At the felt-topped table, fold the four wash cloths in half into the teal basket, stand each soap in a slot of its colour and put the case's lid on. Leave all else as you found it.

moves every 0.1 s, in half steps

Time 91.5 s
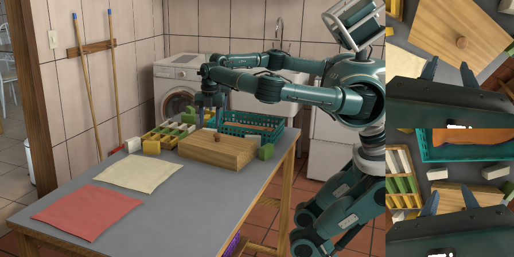C520 R522633668499600500597501475051e589585705 L511633624499600500597501475051e558581565

B513531491
B514532491
B514534491
B515536490
B515537489
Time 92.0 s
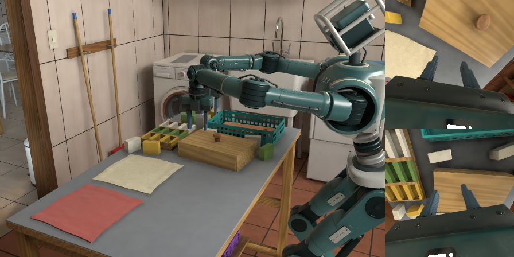C520 R511633657499600500596501472051e580585692 L498633613500600500596501471051e543581553

B516537489
B516538490
B516539490
B516539489
B517539489
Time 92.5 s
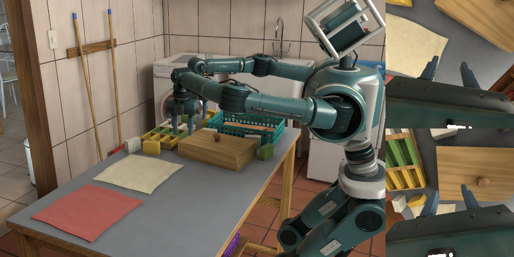C520 R500633646499600500595501468051e569585677 L485633603500600500595500467051e527581540

B517539489
B517539489
B516539489
B516538489
B516537489
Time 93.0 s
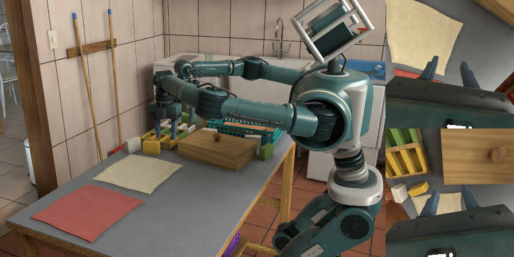C520 R487633634499600500593501464051e557585663 L470633592500600500593500463051e509581528

B515536490
B515535491
B514533491
B513532491
B513530491
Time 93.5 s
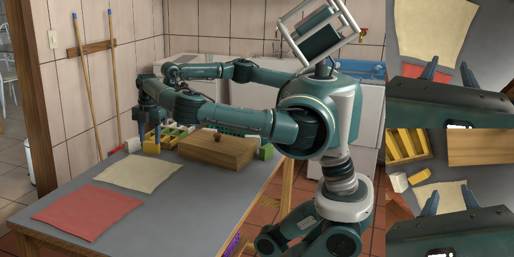C520 R474633624499600500592501460051e545585650 L455633582500600500592500460051e493581517

B512529492
B511527493
B510525493
B510522493
B509520494
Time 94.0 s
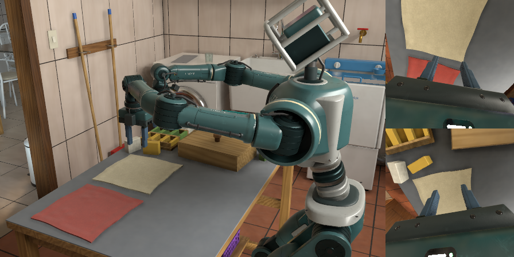C520 R465633617499600500591501458051e537585641 L445633576500600500590500457051e480581509

B507517495
B506515496
B505513497
B504510497
B503507498
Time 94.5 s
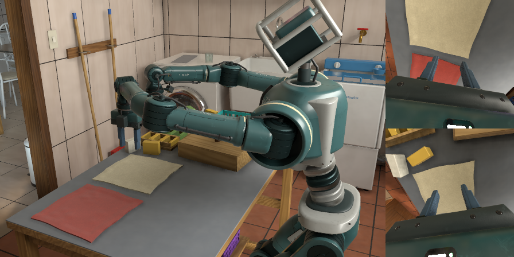C520 R460633613499600500590501457051e532585636 L440633573500600500590500456051e474581505

B502504499
hold
hold
hold
R497508502 L497508502
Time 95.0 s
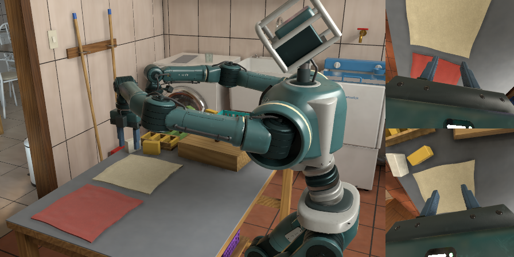C520 R459633613499600500590501456051e531585636 L440633572500600500590500456051e473581505

R492518503 L492518503
R488530503 L487530506
R486536504500502500500 L485538507500502500500
R487542506 L483544506
R487548506500502500500 L483548506
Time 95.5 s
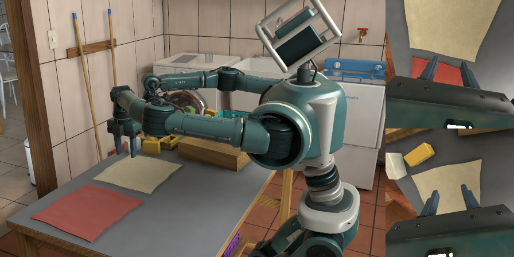C520 R457641614500600500590500456051e529589633 L436641574500600500589500455051e472585508

R486550504 L485548507
R489550505 L487550506500502500500
R490550504502502499500 L490550504
R495550503 L493550504
R497550499 L497550502
